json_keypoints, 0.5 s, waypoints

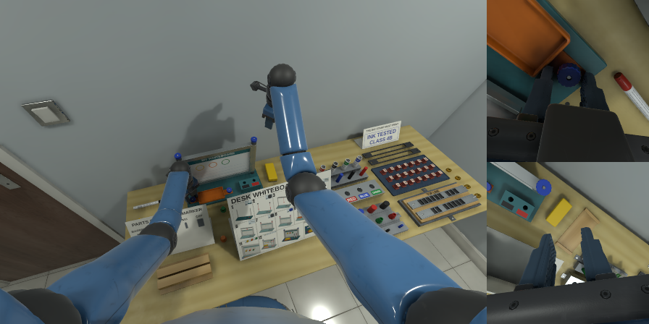R 718 -107 395, 29 0 -96, 84 -48 26, 33. L 586 247 39, 0 0 -100, -77 64 0, 36. Base. Head 0 52. Camera 106 0 918, 62 0 -78, 0 -100 0
{"right": {"points": [682.7, -107.7, 510.0, 695.9, -94.7, 388.5, 740.0, -119.7, 402.0]}, "left": {"points": [586.2, 246.2, 159.4, 564.8, 264.4, 39.4, 607.8, 228.8, 39.3]}, "base": [0.0, 0.0, 0.000], "head": [-0.001, 0.900]}

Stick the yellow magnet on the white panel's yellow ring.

{"right": {"points": [683.0, -107.5, 509.8, 696.2, -94.5, 388.3, 740.3, -119.5, 401.8]}, "left": {"points": [583.4, 247.8, 159.2, 556.9, 251.7, 39.3, 609.5, 244.3, 39.1]}, "head": [0.000, 0.902]}
